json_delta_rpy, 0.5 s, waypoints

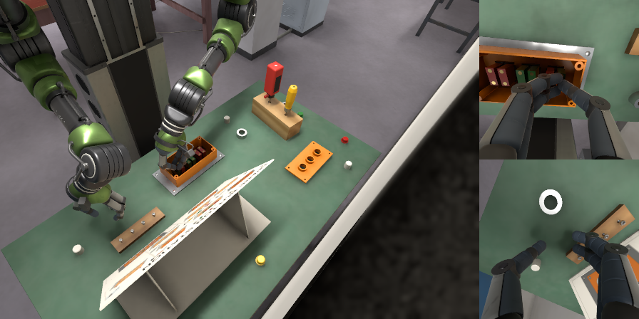R 158 -281 912, 0 0 -100, 70 72 0, 40, tips 0 -29 145, 12 28 146, -12 28 146. L 157 -49 904, 0 -2 -100, 1 -100 2, 0, tips 0 7 145, 12 -4 145, -12 -3 145. Base. Camera 619 -310 1604, -38 47 -79, 73 68 6

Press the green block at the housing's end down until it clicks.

{"right": {"position": {"x": 1.0, "y": -0.8, "z": -0.2}, "rotation": {"roll": 0.0, "pitch": 0.1, "yaw": 0.0}, "thumb": {"thumb_x": 0.0, "thumb_y": -0.6, "thumb_z": 0.0}, "index": {"index_x": 0.0, "index_y": 0.2, "index_z": 0.0}, "middle": {"middle_x": 0.0, "middle_y": -0.3, "middle_z": 0.0}}, "left": {"position": {"x": 0.8, "y": -0.4, "z": 33.1}, "rotation": {"roll": 1.0, "pitch": 0.3, "yaw": -0.1}, "thumb": {"thumb_x": 0.0, "thumb_y": 0.0, "thumb_z": 1.0}, "index": {"index_x": 0.0, "index_y": -0.3, "index_z": 0.6}, "middle": {"middle_x": 0.0, "middle_y": -0.2, "middle_z": 0.7}}, "base": {"forward": 0.1, "left": 0.1, "turn_left": 0.0}}
